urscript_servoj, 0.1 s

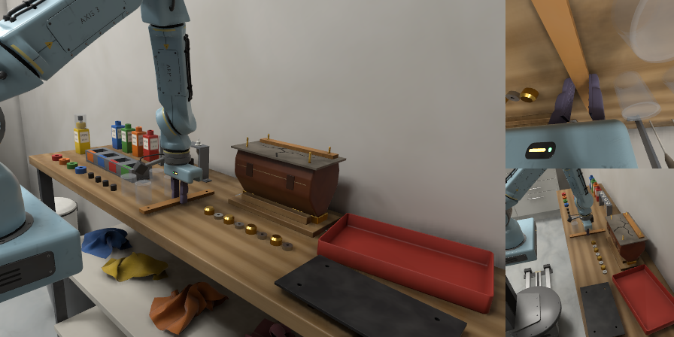R joints 4 45 13 121 -38 20 32, 484 48 18, -1 0 -100, 0 100 0, 23. Torso joints 540. Base. Camera -27 -654 350, 72 63 -28, 67 -74 5
servoj([0.0636, 0.7884, 0.2268, 2.1195, -0.6580, 0.3449, 0.5587])
rq_move(175)
set_torso([0.540])
set_base([0.000, 0.000, 0.0000])

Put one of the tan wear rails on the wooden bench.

servoj([0.0563, 0.7982, 0.2178, 2.1169, -0.6588, 0.3336, 0.5660])
rq_move(255)
